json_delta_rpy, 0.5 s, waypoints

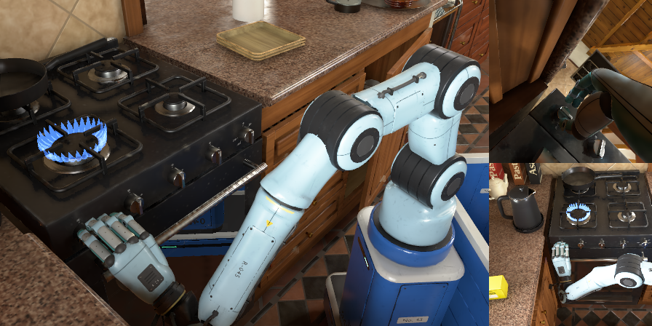R 951 174 836, 71 -71 -2, 19 17 97, 34, tips 18 30 147, 25 82 149, 5 82 148, -15 78 145, -33 81 130. Camera 712 795 1469, -5 -80 -60, -100 6 1

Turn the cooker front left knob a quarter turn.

{"arm": {"position": {"x": -71.3, "y": 46.8, "z": 26.2}, "rotation": {"roll": 8.7, "pitch": 8.6, "yaw": 0.8}, "grip": 0.58, "thumb": {"thumb_x": -0.2, "thumb_y": -16.1, "thumb_z": 1.0}, "index": {"index_x": 0.0, "index_y": 16.0, "index_z": 0.1}, "middle": {"middle_x": 0.0, "middle_y": 16.7, "middle_z": 1.1}, "ring": {"ring_x": 0.0, "ring_y": 19.9, "ring_z": 0.1}, "little": {"little_x": 0.1, "little_y": 20.1, "little_z": 0.1}}}
